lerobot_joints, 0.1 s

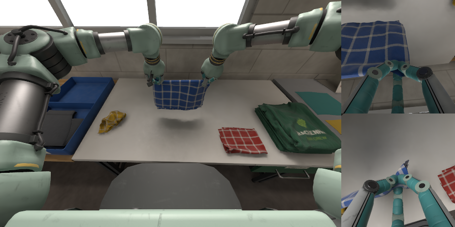R joints 121 30 -123 94 117 -73 -129, 612 -181 1093, 37 -1 -93, -81 -48 -32, 0, tips 0 -6 147, 6 2 148, -9 5 149. L joints 106 20 -98 88 111 -95 30, 621 71 1095, 40 1 -92, -35 92 -14, 0, tips 0 6 148, 7 -2 149, -8 -6 149. Torso joints 398. Base. Head 0 49. Camera 106 -1 1430, 66 0 -75, 0 -100 0
{"right_j1.pos": 121.2, "right_j2.pos": 29.9, "right_j3.pos": -122.9, "right_j4.pos": 93.8, "right_j5.pos": 116.8, "right_j6.pos": -72.7, "right_j7.pos": -128.6, "right_grip.pos": 0, "right_thumb_x.pos": 0.0, "right_thumb_y.pos": -6.1, "right_thumb_z.pos": 147.2, "right_index_x.pos": 5.6, "right_index_y.pos": 2.4, "right_index_z.pos": 147.9, "right_middle_x.pos": -8.8, "right_middle_y.pos": 4.8, "right_middle_z.pos": 148.6, "left_j1.pos": 106.1, "left_j2.pos": 19.8, "left_j3.pos": -98.5, "left_j4.pos": 87.5, "left_j5.pos": 111.3, "left_j6.pos": -94.9, "left_j7.pos": 30.0, "left_grip.pos": 0, "left_thumb_x.pos": 0.0, "left_thumb_y.pos": 6.1, "left_thumb_z.pos": 147.6, "left_index_x.pos": 6.6, "left_index_y.pos": -1.8, "left_index_z.pos": 149.1, "left_middle_x.pos": -8.5, "left_middle_y.pos": -6.1, "left_middle_z.pos": 149.2, "t1.pos": 398.1, "forward.pos": 0.0, "left.pos": 0.0, "turn_left.pos": 0.0, "pan.pos": 0.0, "tilt.pos": 48.6}

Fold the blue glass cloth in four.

{"right_j1.pos": 121.9, "right_j2.pos": 30.4, "right_j3.pos": -123.1, "right_j4.pos": 95.7, "right_j5.pos": 117.0, "right_j6.pos": -72.9, "right_j7.pos": -127.5, "right_grip.pos": 22, "right_thumb_x.pos": 0.0, "right_thumb_y.pos": 17.4, "right_thumb_z.pos": 131.8, "right_index_x.pos": -22.7, "right_index_y.pos": -13.0, "right_index_z.pos": 123.9, "right_middle_x.pos": 23.3, "right_middle_y.pos": -13.0, "right_middle_z.pos": 123.0, "left_j1.pos": 106.7, "left_j2.pos": 20.3, "left_j3.pos": -98.8, "left_j4.pos": 89.5, "left_j5.pos": 112.1, "left_j6.pos": -95.2, "left_j7.pos": 31.4, "left_grip.pos": 24, "left_thumb_x.pos": 0.0, "left_thumb_y.pos": -18.1, "left_thumb_z.pos": 131.9, "left_index_x.pos": -26.3, "left_index_y.pos": 14.9, "left_index_z.pos": 122.3, "left_middle_x.pos": 24.0, "left_middle_y.pos": 13.8, "left_middle_z.pos": 123.0, "t1.pos": 398.1, "forward.pos": 0.0, "left.pos": -0.1, "turn_left.pos": 0.0, "pan.pos": 0.0, "tilt.pos": 48.6}
